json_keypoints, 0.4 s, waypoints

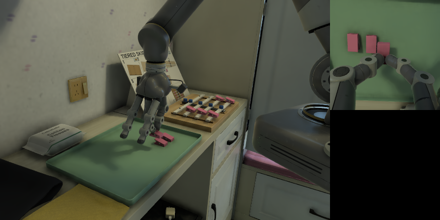R 438 280 86, 0 0 -100, -48 88 0, 1, tips 0 -14 176, 30 117 163, 0 10 179, -30 117 163. Base. Camera -228 649 418, 80 -49 -34, -51 -86 2
{"arm": {"points": [437.6, 279.8, 205.9, 443.1, 271.1, 85.9, 433.1, 289.3, 85.9], "thumb": [0.0, -13.7, 176.0], "index": [30.3, 117.2, 163.3], "middle": [0.0, 10.5, 178.6], "ring": [-30.3, 117.5, 163.1]}, "base": [0.0, 0.0, 0.000]}

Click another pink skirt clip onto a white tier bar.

{"arm": {"points": [482.6, 203.4, 233.7, 487.4, 194.9, 113.7, 477.8, 212.5, 113.7], "thumb": [0.0, -6.7, 173.1], "index": [30.3, 104.1, 171.8], "middle": [0.0, -0.5, 173.5], "ring": [-30.3, 105.1, 171.1]}}
